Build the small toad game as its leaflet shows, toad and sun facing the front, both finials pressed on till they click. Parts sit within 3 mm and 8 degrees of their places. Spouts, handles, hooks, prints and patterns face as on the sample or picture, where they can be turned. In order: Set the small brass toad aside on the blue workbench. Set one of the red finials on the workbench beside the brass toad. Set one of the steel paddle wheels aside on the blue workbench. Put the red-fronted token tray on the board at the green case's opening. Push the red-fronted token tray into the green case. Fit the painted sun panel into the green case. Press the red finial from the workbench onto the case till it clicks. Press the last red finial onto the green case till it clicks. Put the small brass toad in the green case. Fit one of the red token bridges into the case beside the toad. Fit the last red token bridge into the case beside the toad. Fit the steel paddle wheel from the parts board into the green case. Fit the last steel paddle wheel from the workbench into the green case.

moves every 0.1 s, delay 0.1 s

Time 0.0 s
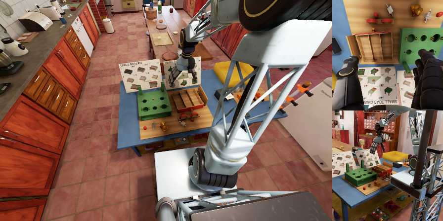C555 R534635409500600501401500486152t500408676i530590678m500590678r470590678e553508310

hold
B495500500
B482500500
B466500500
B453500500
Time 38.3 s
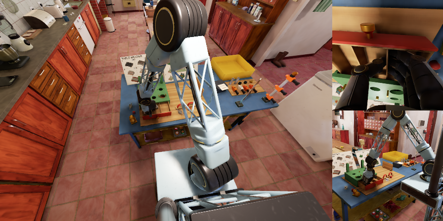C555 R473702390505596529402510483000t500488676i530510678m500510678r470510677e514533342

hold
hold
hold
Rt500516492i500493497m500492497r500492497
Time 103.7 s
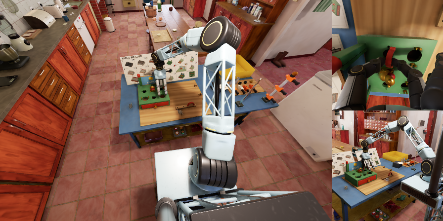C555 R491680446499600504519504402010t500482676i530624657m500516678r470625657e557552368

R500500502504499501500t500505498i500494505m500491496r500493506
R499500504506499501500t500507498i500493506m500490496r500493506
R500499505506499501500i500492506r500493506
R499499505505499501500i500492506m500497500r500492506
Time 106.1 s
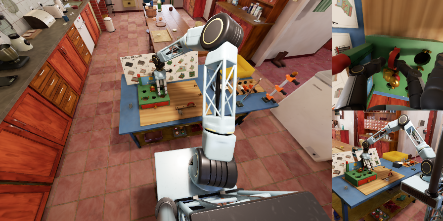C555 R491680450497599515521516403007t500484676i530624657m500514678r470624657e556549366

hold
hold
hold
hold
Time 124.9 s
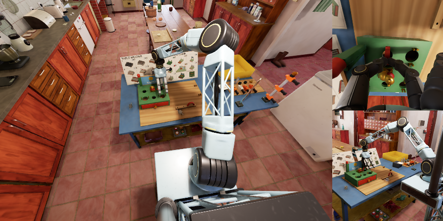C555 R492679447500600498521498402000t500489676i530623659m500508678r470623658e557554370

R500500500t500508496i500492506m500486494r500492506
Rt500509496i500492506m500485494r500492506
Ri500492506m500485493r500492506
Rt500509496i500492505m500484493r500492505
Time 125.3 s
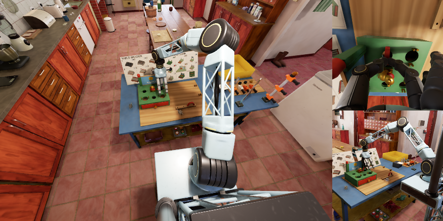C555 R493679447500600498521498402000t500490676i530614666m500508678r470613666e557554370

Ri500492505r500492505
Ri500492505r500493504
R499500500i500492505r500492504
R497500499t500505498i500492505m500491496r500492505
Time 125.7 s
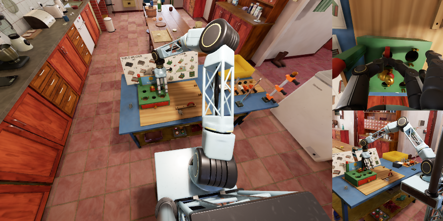C555 R493679447500600498521498402000t500490676i530605672m500508678r470605672e557554370

R496498498t500502499i500497502m500496498r500495503
R496498497t500501499i500503498r500501499
R497499497t500505498i500507495m500491496r500507496
R498502498t500509496i500505497m500485493r500505497
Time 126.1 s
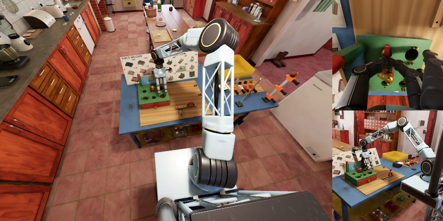C555 R491678446500600498521498402000t500489676i530601674m500508678r470599674e557554369

R499505499i500499500m500485493r500499500
R500506499t500509496i500494503m500485493r500496502
R501507499t500509496r500495503
R501509500i500494503r500495503
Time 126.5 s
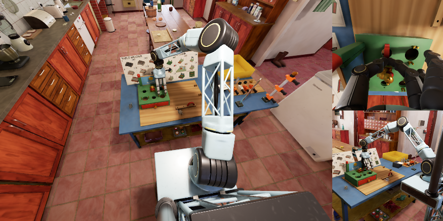C555 R491679446500600499521499402000t500490675i530601673m500508678r470601674e556554370

R501510500i500495502m500484493
R500501501500500500500r500498501
R501500500r500499500
R501501500
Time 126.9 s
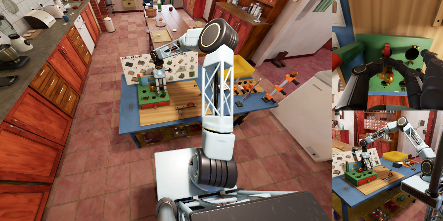C555 R490679446500600499521499402000t500490675i530595676m500508678r470597676e556554370

Rr500499500
Rr500498500
hold
R501501500
R503495499t500505498i500504498m500489495r500505498
R505488498t500495499i500515492m500502498r500518491
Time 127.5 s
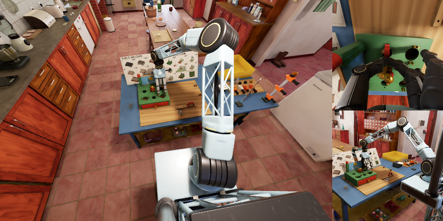C555 R491679446500600499521499402000t500490675i530595676m500508678r470594676e556553369

R517487492t500486501i500523487m500513500r500524486
R532493484t500485501m500516501r500521487
R547502478499501500500t500488501i500515489r500515488
R554509475i500509492r500509493
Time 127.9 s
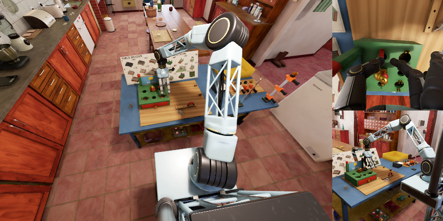C555 R500675442500600499521499402018t500478676i530617664m500519678r470618663e561548365

R556514474m500503500
R556516473
R556515473
R556516473
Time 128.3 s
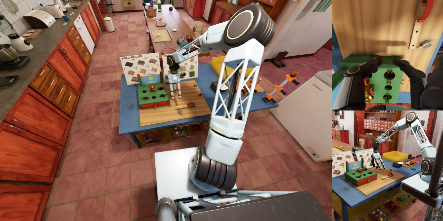C555 R522681431500600499520499402026t500474676i530624657m500524678r470625657e574542357

R556516474
R555516473
R553515474
R550514476
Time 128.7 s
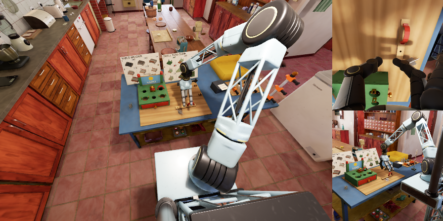C555 R545687420500600499520499402027t500474676i530625657m500524678r470625657e586538350

R541512480
R529509485
R518505491
R512503494
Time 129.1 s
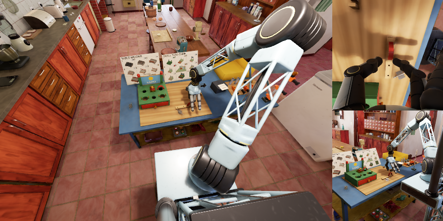C555 R560692413500600499520499402027t500474676i530625657m500524678r470625657e594537344

R508502497
R505502498
hold
hold
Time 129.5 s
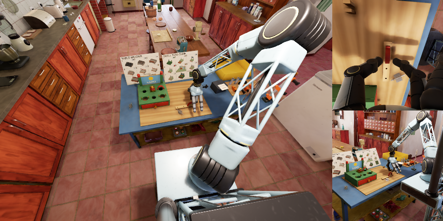C555 R563693411500600499520499402027t500474676i530625657m500524678r470625657e596537343

hold
R498505499
R496511498501501500500
R496515498
R498514499
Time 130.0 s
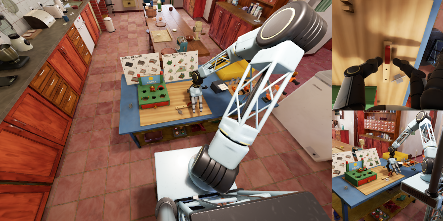C555 R562696411500600499519499402027t500474676i530625657m500524678r470625657e595537344

R499509500
hold
hold
hold
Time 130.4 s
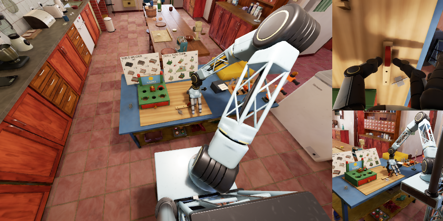C555 R562699411500600499519499402027t500474676i530625657m500524678r470625657e595539347

Rt500504500m500496500
Rt500505500m500495500
Rt500505500m500495500
Rt500505500m500494500
Rt500505500m500495500
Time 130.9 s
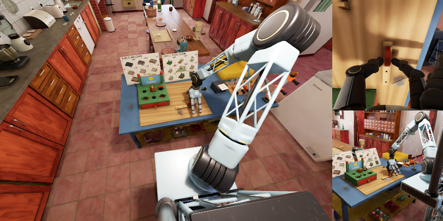C555 R562699411500600499519499402019t500478676i530625657m500520678r470625657e595539347

Rt500505500m500494500
Rt500501500m500498500
Rt500503498i500498502m500494497r500499501
Rt500505497i500494505m500490495r500495504
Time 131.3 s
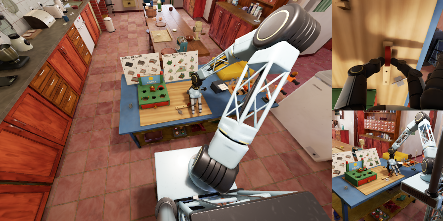C555 R562699411500600499519499402013t500481676i530625657m500517679r470625657e595539346

Rt500507497i500493506m500489495r500492507
R500497500i500492506r500492506
R500491500i500492506r500492506
R498482500i500492506r500492506
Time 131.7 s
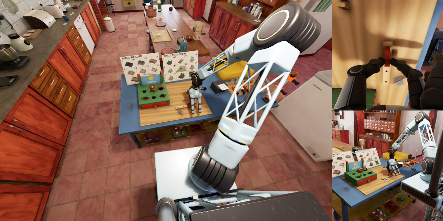C555 R562698411500600499519499402011t500481675i530617663m500515678r470617664e595539346

R496474500i500492505r500492505
R485469504i500492505r500492505
R469466508i500492505r500492505
R452468513i500492505r500492505
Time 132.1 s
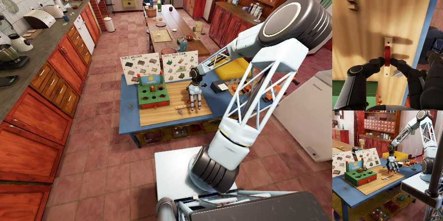C555 R558687412500600500519500402011t500481675i530607669m500515678r470607670e593534341

R442474516i500492505r500492504
R439481516i500492504r500495502
R438485517r500497501
R437486516r500496502
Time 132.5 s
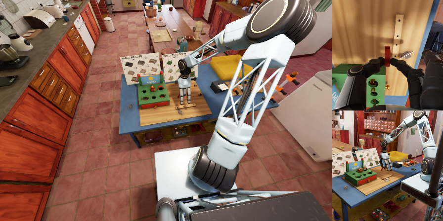C555 R535677418500600499519499402011t500481675i530598675m500515678r470599675e583532343

R437485516500499500500i500497501
R438485516
R438485516500500500500
R438486517
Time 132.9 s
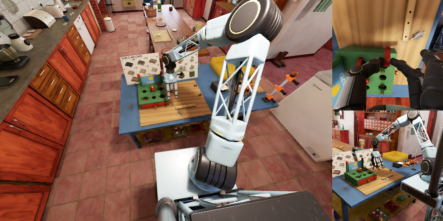C555 R509671424501600499520499402011t500481675i530594676m500515678r470595676e570535351

R438485517
R438486516
R438485516
R437487516
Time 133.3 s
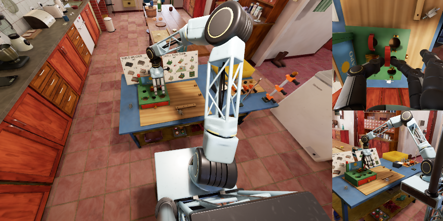C555 R484665431501600498519498402011t500481675i530594676m500515678r470595676e556540358

R437490516
R442502515500500500500
R451520513
R467532509
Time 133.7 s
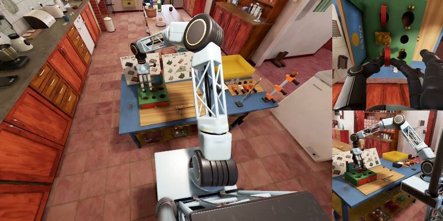C555 R459663437501600497519497402011t500481675i530594676m500515678r470595676e540549366

R484533504
R497525501
R502517500
R501511500
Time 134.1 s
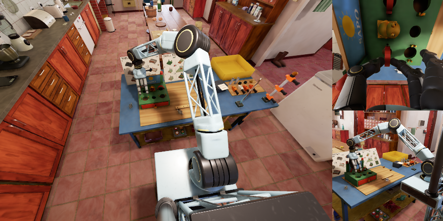C555 R453675439501600498519497402011t500481675i530594676m500515678r470595677e532559371

R501506499
R501503499
hold
hold
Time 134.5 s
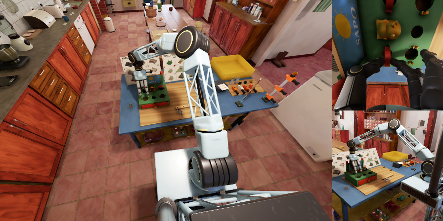C555 R453678439501600498519498402011t500481675i530594676m500515678r470595677e532560372

hold
Rt500508497i500502499m500488496r500501499
R501499501t500513495i500503499m500481492r500502499
R502500501500500501500t500514494i500502499m500479491r500501499
R502502500i500500501
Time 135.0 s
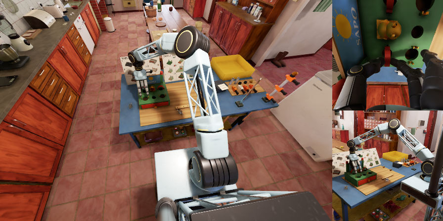C555 R453678439501600498519498402010t500482675i530596676m500515678r470596676e532560372

R501504500i500499501r500499500
R500504500t500513495i500498501
R500504500i500499500
R501503499
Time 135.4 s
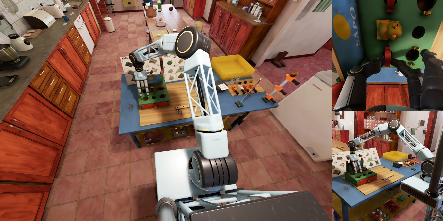C555 R453679439500600498519498402009t500482675i530595677m500515678r470595676e533560372

R500504499
R500505500
R500507501
R500499500
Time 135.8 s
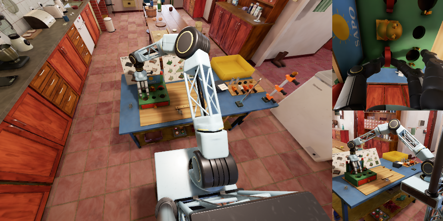C555 R453680439500600498519498402009t500483675i530595676m500515678r470595676e533561373

hold
Ri500499500
Rt500508497m500489495
Rt500509497m500488495
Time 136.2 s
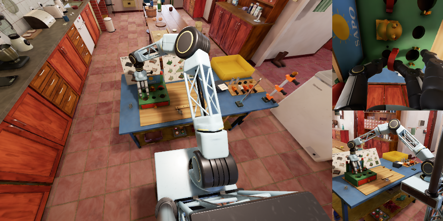C555 R453680439500600498519498402000t500488673i530594676m500504674r470595676e533560373

hold
hold
Rt500498502i500531481m500504503r500530481
Rt500501502m500502503
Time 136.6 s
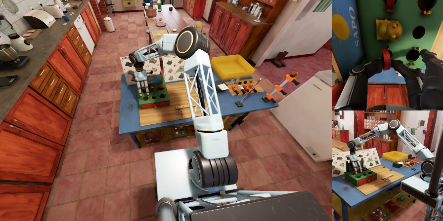C555 R453680439500600498519498402000t500487674i530595676m500506675r470596676e533560372

Rm500501503
Rt500504500m500499501
Rt500503499m500497499r500502498
R500501500t500507497i500496503m500490495r500498502
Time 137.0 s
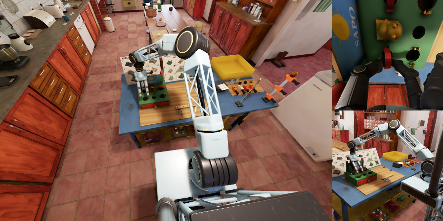C555 R453680439500600498519498402000t500487676i530624657m500509678r470624657e533560372

R500502499498500500500t500510495i500493506m500485492r500493506
R499503497497499499500t500508496i500493506m500488494r500493506
R499503496496499499500t500507497i500492506m500490496r500492506
R498503495496499499500t500506498i500492506m500491497r500492506
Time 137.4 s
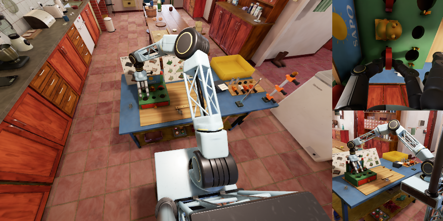C555 R453681438501600495520495402000t500489675i530618663m500507677r470618663e532562373

R499503496t500505498i500492506m500492497r500492506
R500502498498499500500i500492505r500492505
Rt500505498i500492505r500492505
Ri500493504m500493497
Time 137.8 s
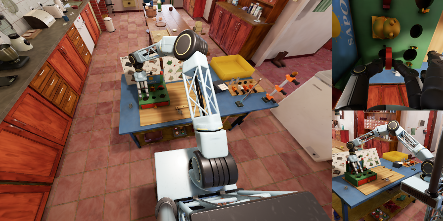C555 R453682437501600491521491403000t500488676i530608670m500507678r470608670e532564374

R500500500i500494504r500494504
hold
Rt500504498i500497501r500497501
Ri500501499r500501499
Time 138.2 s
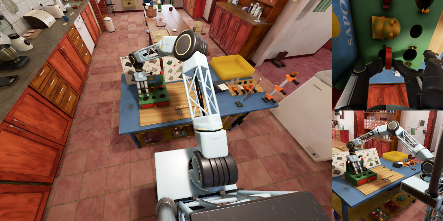C555 R453682437501600491521491403000t500488676i530602674m500507678r470602674e532564375

Ri500501499r500501499
R500500502i500499500r500498501
R500500505
R500500507r500498501
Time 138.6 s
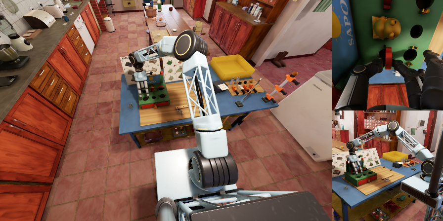C555 R453682437501600491521491403000t500488676i530600674m500507678r470601673e532564375

R500500507r500499500
R500500506
R500499504
hold
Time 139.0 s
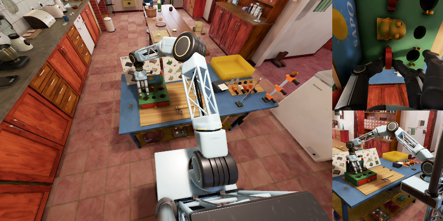C555 R453682440501600491521491403000t500488676i530599674m500507678r470599674e531566376

hold
hold
R501500500500501500500
R502501501500502500500
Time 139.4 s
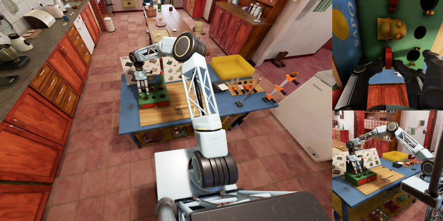C555 R453682440501600491521491403000t500488676i530599674m500507678r470600674e531566376

R503502501500502500500
R502504501
R501505500
R500506499
